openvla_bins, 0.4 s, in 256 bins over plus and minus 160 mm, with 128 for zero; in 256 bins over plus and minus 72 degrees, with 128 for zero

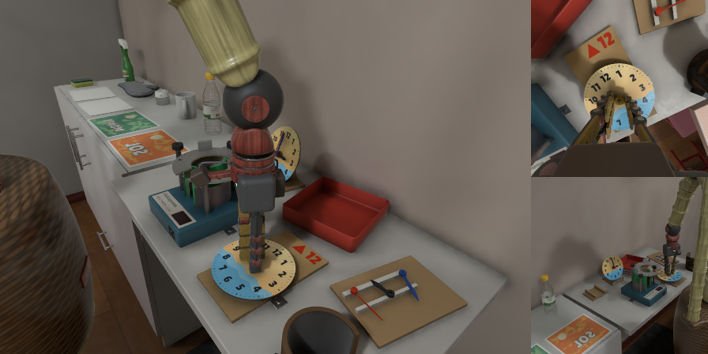R -21 139 573, -1 88 48, 18 48 -86, 23. Camera 452, 2 -87 -49

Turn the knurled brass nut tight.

128 128 128 130 54 87 44
